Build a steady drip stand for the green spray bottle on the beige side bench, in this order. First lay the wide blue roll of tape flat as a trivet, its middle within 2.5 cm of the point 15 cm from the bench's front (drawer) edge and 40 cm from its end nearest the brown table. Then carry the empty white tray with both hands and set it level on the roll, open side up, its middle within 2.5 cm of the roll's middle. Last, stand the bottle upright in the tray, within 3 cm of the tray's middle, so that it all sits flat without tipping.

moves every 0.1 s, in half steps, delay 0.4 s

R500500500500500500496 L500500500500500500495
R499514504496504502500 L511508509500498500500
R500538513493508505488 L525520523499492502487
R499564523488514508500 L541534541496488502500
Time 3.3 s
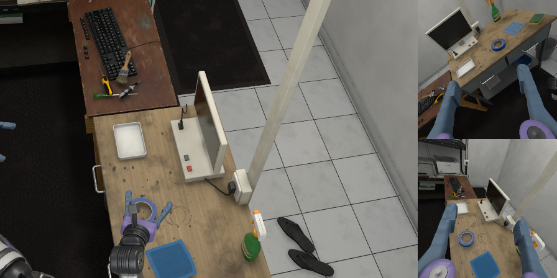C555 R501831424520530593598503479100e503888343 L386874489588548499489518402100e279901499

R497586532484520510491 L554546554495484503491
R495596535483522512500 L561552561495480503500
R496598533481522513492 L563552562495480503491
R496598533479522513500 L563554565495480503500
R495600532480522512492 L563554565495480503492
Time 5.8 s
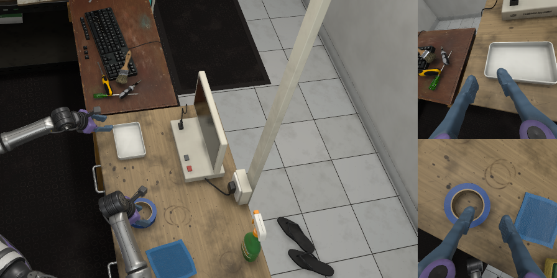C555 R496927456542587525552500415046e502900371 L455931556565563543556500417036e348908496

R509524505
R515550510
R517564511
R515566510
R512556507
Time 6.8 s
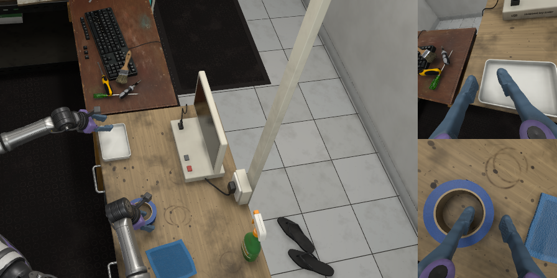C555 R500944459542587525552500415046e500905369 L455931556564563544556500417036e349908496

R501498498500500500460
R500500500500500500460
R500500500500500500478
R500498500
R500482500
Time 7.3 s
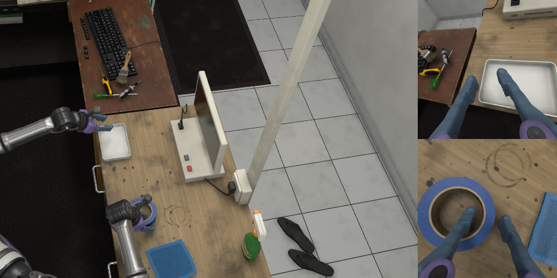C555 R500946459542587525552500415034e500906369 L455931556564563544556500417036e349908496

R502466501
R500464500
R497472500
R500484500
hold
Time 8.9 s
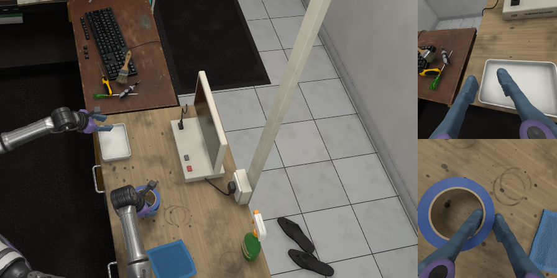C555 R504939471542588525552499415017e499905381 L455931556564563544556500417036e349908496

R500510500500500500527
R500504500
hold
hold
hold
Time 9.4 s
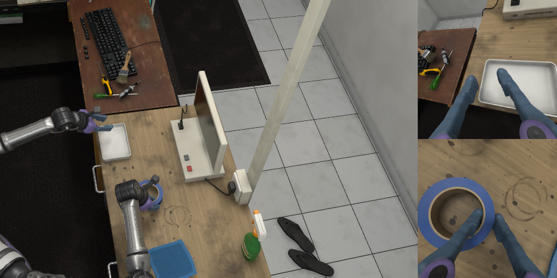C555 R506945478542587525552500415017e496907386 L455931556564563544556500417036e349908496

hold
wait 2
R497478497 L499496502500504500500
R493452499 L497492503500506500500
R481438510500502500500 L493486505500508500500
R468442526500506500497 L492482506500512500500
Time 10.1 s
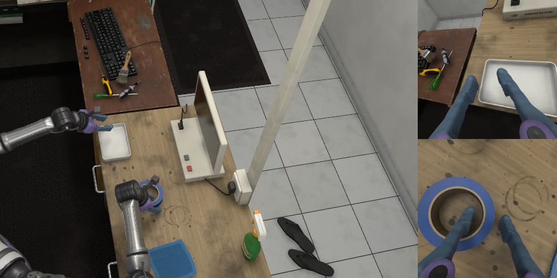C555 R506946478542587525552500415044e496907386 L455931556564563544556500417036e349908496

R454462550501510498500e488472568 L491478508500514500500
R443484570501512498495e484454585 L490476510500516500500
R437494577501514498500e474452595 L490476510500518500500
R435496579501516498500e461458595 L490476510500518500500
R437496577501514498500e452456593 L489476507500516500500
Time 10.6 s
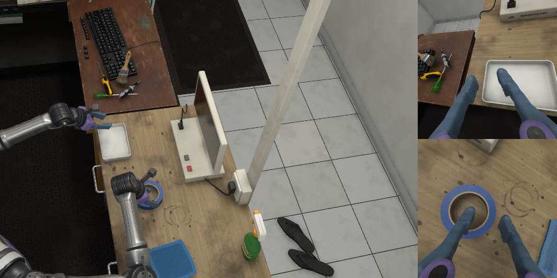C555 R501934480542587525551500414044e496904391 L454928557567563539551500414036e347907498

R437494577501514498497e441464588 L488478508500516500500
R437496577501514498500e426474587 L490478510500514500500
R437496577501514498500e418470581 L492480506500512500500
R442496571501512498500e415468572 L493486505500510500500
R448496563501510498500 L495488503500510500500
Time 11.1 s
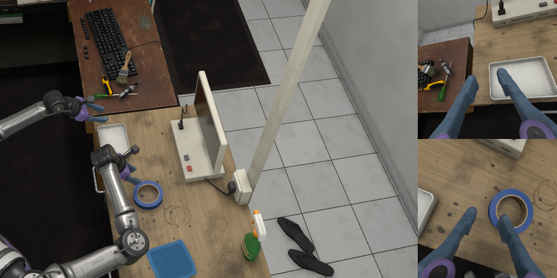C555 R485931501547586519538500408039e487892416 L451922560572563528536500407036e345902501

R461498548503508500500 L497490503
R475500531503506500500 L499494502500504500500
R489500514 L500496500
hold
L500500500
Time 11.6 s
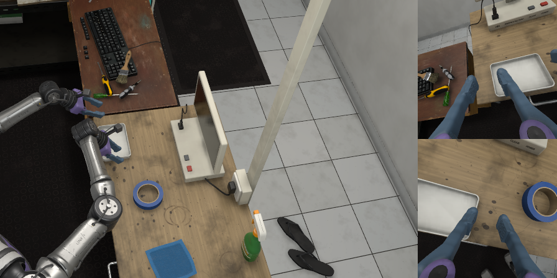C555 R468930521550585513526499403036e464884438 L448917562575563520525500403036e345898503

hold
R500500500
hold
L500502500
R502498501e499504502 L500508500e501508498
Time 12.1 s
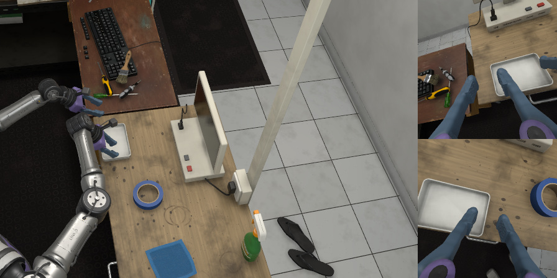C555 R465930525551585512523500403036e458883441 L448916562576563518523500403036e345898503

Re500508503 L500518500e501518498
Re502512501 L500526500e500526500
Re503516503 L500532500e500532500
Re503518503 L500534500e500534500
Re502516501 L500534500e500534500
Re500516503 L500532500e500532500
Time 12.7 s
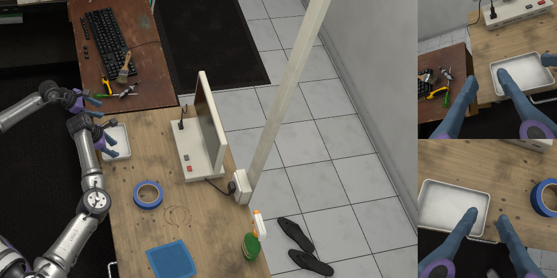C555 R465930525551585512523500403036e458884441 L448919562576563518523500403036e345900503

R498500499e500516503 L500530500e502532501
Re500514503 L500524500e500526503
R500502500 L500514500e500516503
L500506500
R500500500
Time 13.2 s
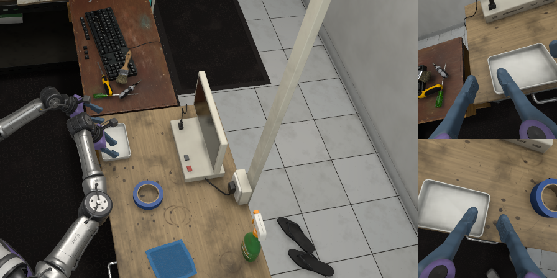C555 R465930525551585512523500403036e459888442 L448928562576563518523500403036e345909503

hold
hold
R507522501500498500500 L512518502
R514542501 L524534502500498500500
R519556502498498499500 L529546503499496502500
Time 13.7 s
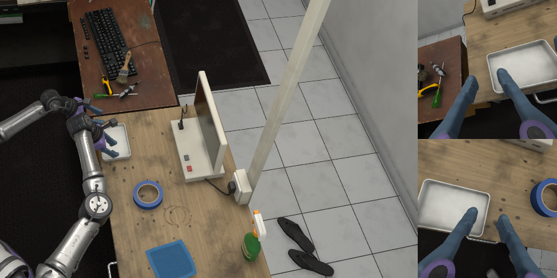C555 R465930525551585512523500403036e459891442 L448931562576563518523500403036e345913503

R516556503 L527550504
R509546502500498500500 L520542504
R506534499 L513530503
R503518500 L506516502
hold
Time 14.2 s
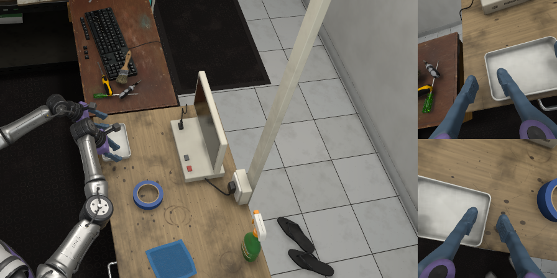C555 R468939526551585512525499403036e459894441 L453939562575564519525500403036e350912501

hold
R500500500500500500464 L499502502500500500464
hold
hold
L500500500
hold
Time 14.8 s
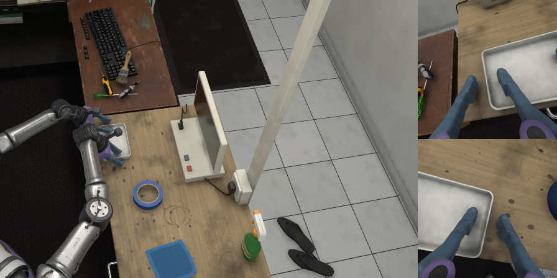C555 R469945526551585513525500403036e459898441 L456945563575563519525500403036e355911499

hold
R500496500 L500496500
R500476500 L500476500
R500456500 L500456500
R500454500 L500452500
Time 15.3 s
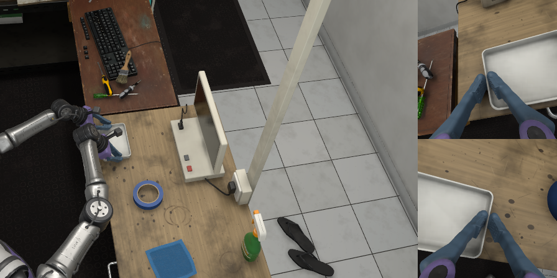C555 R469945526551585513525500403001e459898441 L456945563575563519525500403002e355911499

R500462500 L500462500
R500480500 L500480500
hold
hold
R515500479 L516500477
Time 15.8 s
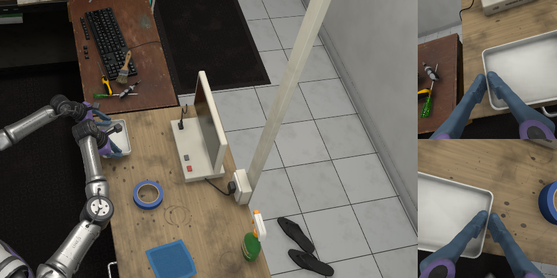C555 R469938526551585513525500403001e460894441 L456937563575563519525500403002e354909500

R531500453 L531500453
R547502430 L547500430
R554502418 L556502416e519526477
R561500410e593498424 L559500409
R560500407e586490420 L560500407
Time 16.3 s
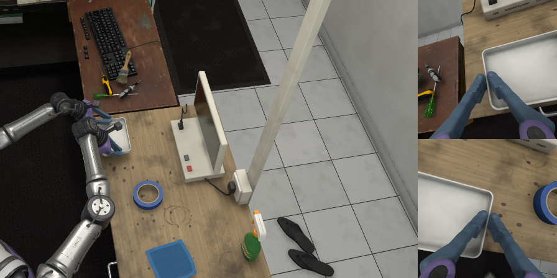C555 R470935524551585513525499403001e463893440 L457935561575563519525500403002e354908500

R560500407 L560500407
R560502407 L560500407
R561502410 L560500407
R558500410 L559500409
R556500416 L557500415e537482474
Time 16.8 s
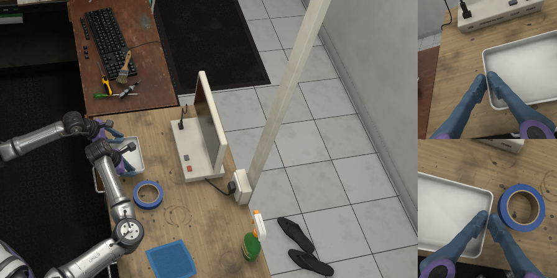C555 R485935502551585514526500403001e487895421 L472935539575563520525500403002e359914495

R551502425 L552500424e530470483
R533512450 L535510448e520482485
R516522474 L517520473498502499500
R505520491 L506518489
R501512498499500502522 L501512496501500498522
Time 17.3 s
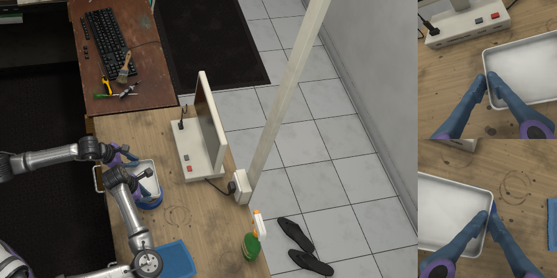C555 R501935477551585513525500403001e503895396 L488935514575564519525500403002e370913486

R500506500
hold
hold
hold
hold
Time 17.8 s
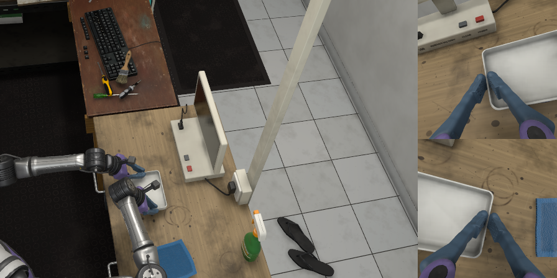C555 R506939469551585513525499403001e505896387 L493939506575563519525500403002e373911483

R500500500
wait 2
R497476500 L490480500
R498454496501500498508 L477456497499500502506
R514442486501500496500 L457440496
R542444475502502491522 L441442496500500500522
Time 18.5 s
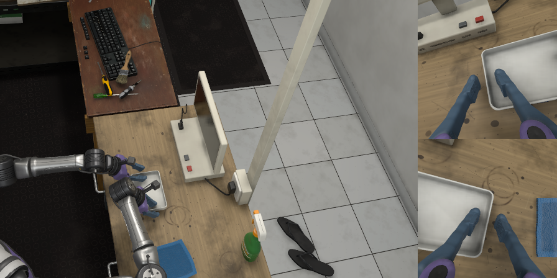C555 R506939469551585513525499403028e505896387 L493938506575563519525500403028e373912483

R567462462502502488500 L421460502
R584480455504500485515 L404476507500500500517
R591486453504500485500 L397484509
R592488454503500484515 L397484506499500502518
R592488454504502483500 L397486506
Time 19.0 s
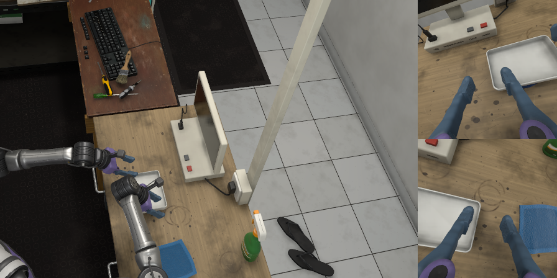C555 R512927465555583514525500403050e507892384 L482926506575563519525500403050e365912491

R591488453505502484514 L398486507500502500515
R591486453505500484500 L404486510500502500500
R589486454504500483508 L416488508499500502506
R589486454503500484500e495486452 L437490505
R589486454504500485500 L458494504
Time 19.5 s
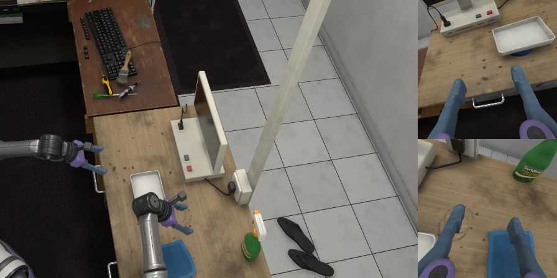C555 R537923452566573516524500403082e509890366 L453921508575563519525500403086e341918502

R584488455504500485500 L479498501
R573490461504500485500 L494500501
R554492472503500490500
R535494482501500493500
R518496491
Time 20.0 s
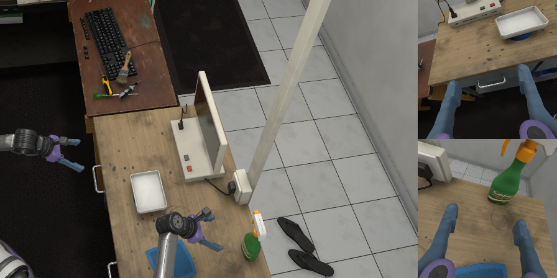C555 R562919439576562519524500403098e508887351 L435919509575563519525500403100e323920506

hold
hold
hold
hold
R522516505
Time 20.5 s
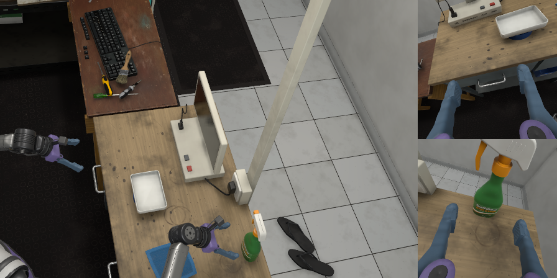C555 R573918434581556519524499403098e506887346 L435919509575563519525500403100e323920506

R545532511
R561544514500502500500
R565546515
R560542515
R550536512
R541528510
R532522508
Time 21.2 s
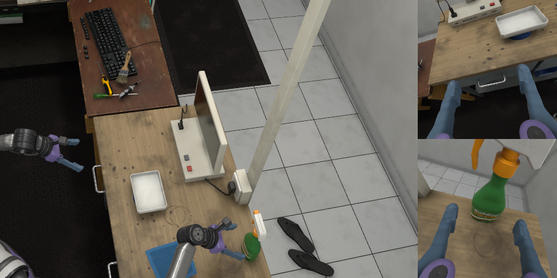C555 R582924436581556519523499403098e507889351 L435919509575563519525500403100e323920506

R517512504
R504504501
hold
R500500500500500500477
hold
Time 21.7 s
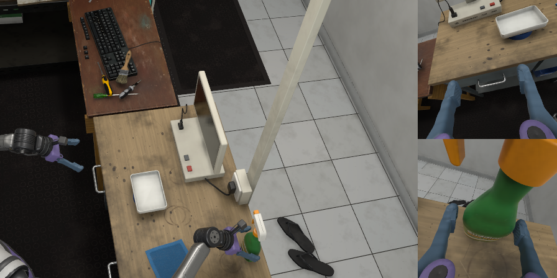C555 R595933439581556519523499403098e508893361 L435919509575563519525500403100e323920506

hold
hold
R499496502
R499480502500500500492
R500458500
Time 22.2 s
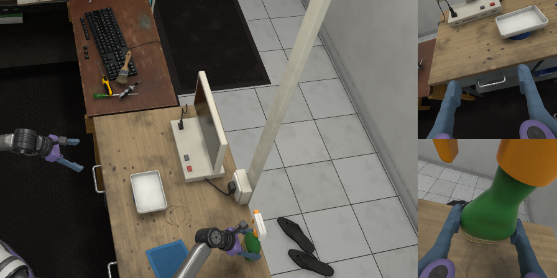C555 R596933439581556519523499403083e508893361 L435919509575563519525500403100e323920506

R500438500e501476493
R498432499
R498444499
R500462500
R499480502
hold
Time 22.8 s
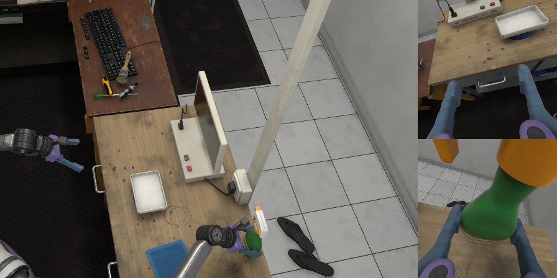C555 R596926439581556519523499403082e508891361 L435919509575563519525500403100e323920506

hold
hold
R478496511500498500500
R453496523500496500500
R430494535501494498500
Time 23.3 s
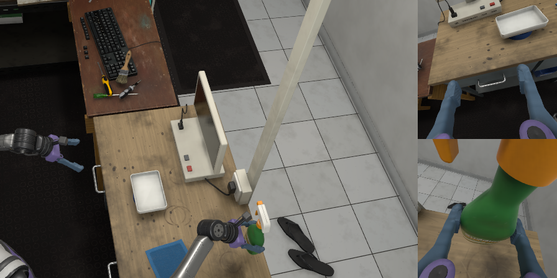C555 R595918439581556519523499403082e509888361 L435919509575563519525500403100e323920506

R416496545500492500500
R411496549500492500500
R408496549500492500500
R407496548500492500500e502496517
R407496550500492500500
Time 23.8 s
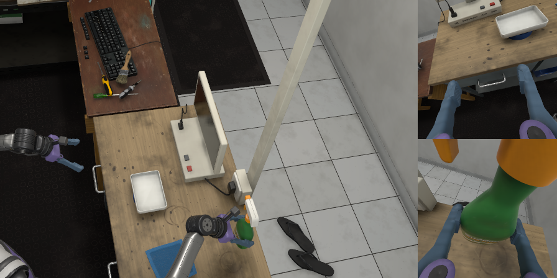C555 R584918445580556522527500404082e508889359 L435919509575563519525500403100e323920506

R407496550500492500500
R408496549499494502500
R408496549500494500500
R407496550500492500500
R408496549500492500500e497500544
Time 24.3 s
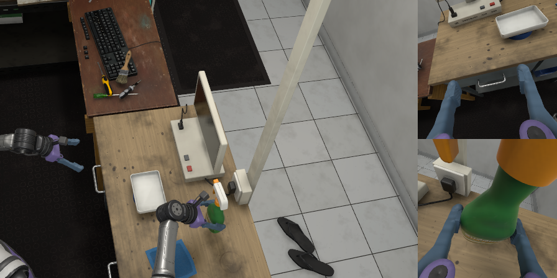C555 R559918459578555528534500406082e509889363 L435919509575563519525500403100e323920506

R408496549502492501500
R408496549500492500500
R407498548500492500500
R407498548500492500500
R409500547500492500500e481502567
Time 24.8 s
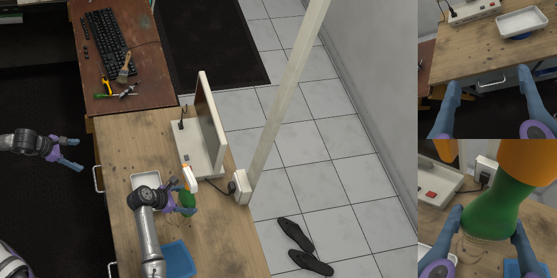C555 R533917472576555533540500408082e508891374 L435919509575563519525500403100e323920506

R423514540500494500500
R441528531500494500500 L500498500
R468534517
R488532505
R497520500
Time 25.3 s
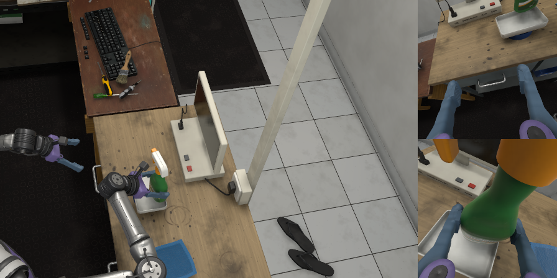C555 R508918486574556539547500412082e504893391 L435919509575563519525500403100e323920506

R497510500500500500517
hold
hold
hold
hold
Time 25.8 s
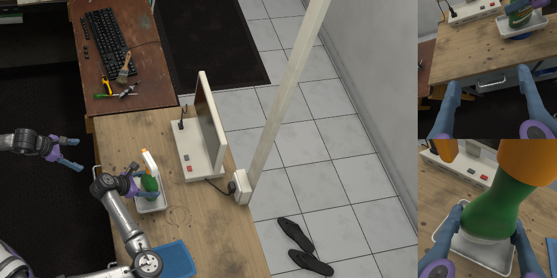C555 R502926489573556540549500413082e502897397 L435919509575563519525500403100e323920506

hold
R486490491e504484498
R471478482e505462504
R456466475e505452504
R446458471e501442508 Le500504497
R439452468e497430513 Le501504498
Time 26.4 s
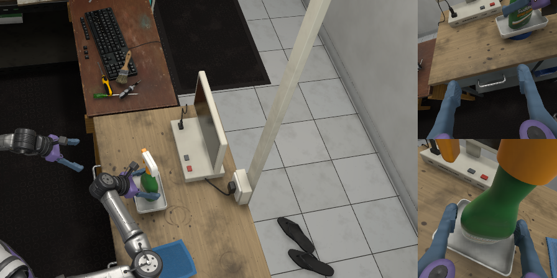C555 R502926489573556540549500413099e502897398 L435919509575563519525500403100e323920506

R438454465499500502500e494426513
R446456468e489424514
R452462474e486430514
R462472480e484444513
R475482487e489458507
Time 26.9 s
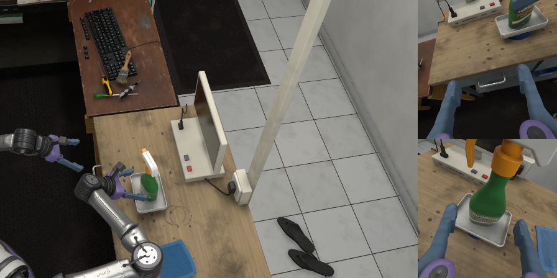C555 R489916482573555541549500413099e502883400 L435919509575563519525500403100e323920506

R489492494e492476504
R498496499
hold
hold
hold
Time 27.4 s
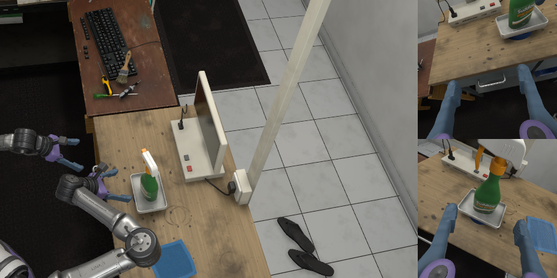C555 R477907475572556541549500413099e499866403 L435919509575563519525500403100e323920506

hold
hold
hold
hold
hold
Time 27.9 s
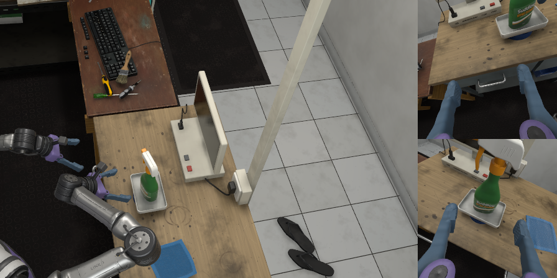C555 R477907475572556540549500413099e498865403 L435919509575563519525500403100e323920506

hold
hold
hold
hold
hold
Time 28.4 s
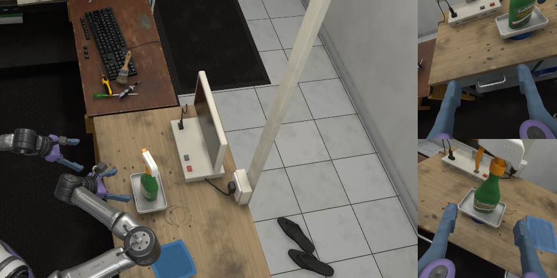C555 R477907475572556540549500413099e498865403 L435919509575563519525500403100e323920506

done
